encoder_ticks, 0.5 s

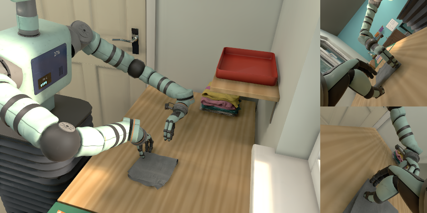R joints 79 34 -93 95 74 -33 11, 444 39 18, 11 0 -99, 12 99 2, 25, tips 13 21 104, 18 59 105, 3 58 105. L joints 46 39 -39 67 147 -79 -72, 516 117 54, 2 -53 -85, 10 84 -53, 35, tips 12 -16 104, 18 -63 105, 3 -63 105. Torso joints 229. Base. Camera 727 -720 723, -25 82 -52, 95 30 2
2946,2439,989,3132,2884,1672,2171,25,13,21,104,18,59,105,3,58,105,2575,2497,1599,2809,3724,1145,1228,35,12,-16,104,18,-63,105,3,-63,105,229,0,0,2048

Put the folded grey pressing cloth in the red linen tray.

2936,2432,988,3119,2878,1679,2164,23,13,23,104,17,57,105,3,57,105,2576,2496,1599,2805,3725,1143,1228,35,12,-15,104,18,-63,105,3,-64,105,229,0,0,2048
